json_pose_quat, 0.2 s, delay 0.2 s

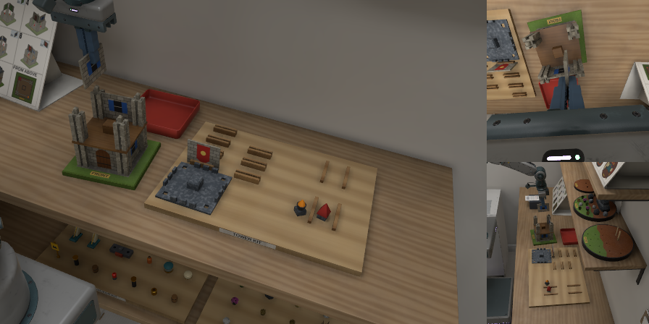R 514 100 262, 9 0 -100, -5 100 0, 3. Camera -165 -442 685, 75 22 -63, 35 -93 9
{"arm": {"position": [0.514, 0.100, 0.262], "rotation": [0.045, -0.026, 0.999, 0.000], "gripper": 0.003}}

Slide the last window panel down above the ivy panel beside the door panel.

{"arm": {"position": [0.504, 0.121, 0.226], "rotation": [0.044, -0.079, 0.996, 0.001], "gripper": 0.000}}
